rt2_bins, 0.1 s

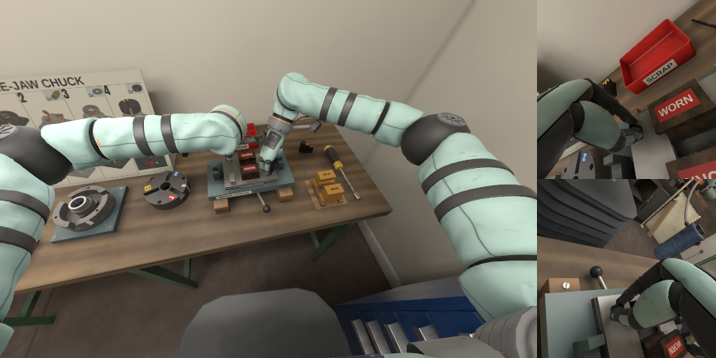R 476 -49 93, -1 0 -100, -75 66 1, 0, tips 12 30 104, 13 48 106, 5 38 52. L 533 73 93, 0 -1 -100, -92 -39 1, 0, tips 13 -31 104, 14 -49 106, 5 -38 52. Base. Camera 158 -8 489, 59 -7 -81, -9 -100 2

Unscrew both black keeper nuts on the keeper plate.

0 128 128 128 129 127 133 255 128 128 128 128 128 128 128 128 128 129 128 128 129 127 132 255 128 128 128 128 128 128 128 128 128 128 128 128
